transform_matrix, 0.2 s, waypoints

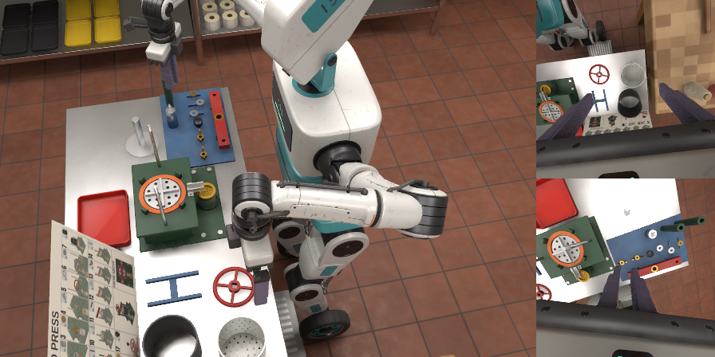R 403 -250 316, 0 -1 -100, -48 -88 1, 19. L 304 421 439, 0 0 -100, 0 100 0, 128. Base. Camera 388 879 1409, -13 -56 -82, -98 22 1
right matrix: 0.879 -0.476 -0.005 0.403 -0.476 -0.879 -0.005 -0.250 -0.002 0.007 -1.000 0.316; gripper: 0.019
left matrix: -1.000 0.000 0.000 0.304 0.000 1.000 0.000 0.421 0.000 0.000 -1.000 0.439; gripper: 0.128
base: 0.000 0.000 0.000

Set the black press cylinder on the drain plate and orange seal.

left matrix: -1.000 -0.009 0.000 0.302 -0.009 1.000 0.000 0.429 0.000 0.000 -1.000 0.430
